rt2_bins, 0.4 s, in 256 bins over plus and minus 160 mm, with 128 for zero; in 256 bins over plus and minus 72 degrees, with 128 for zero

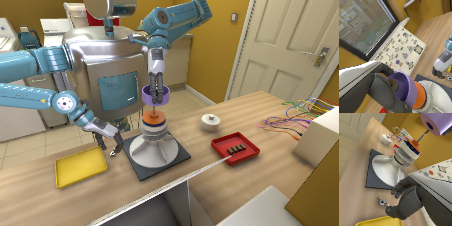R 442 -167 854, 0 0 -100, 68 73 0, 32, tips 15 23 124, 24 70 125, 7 70 126. L 499 -4 1068, -1 1 -100, -90 45 1, 85, tips 15 4 124, 21 -96 125, 4 -96 125. Base. Camera 932 -271 1328, -66 51 -56, 58 81 4

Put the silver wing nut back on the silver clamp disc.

0 128 128 128 128 128 128 171 128 128 128 128 128 128 128 128 128 128 124 128 128 128 128 70 128 128 128 128 128 128 128 128 128 128 128 128
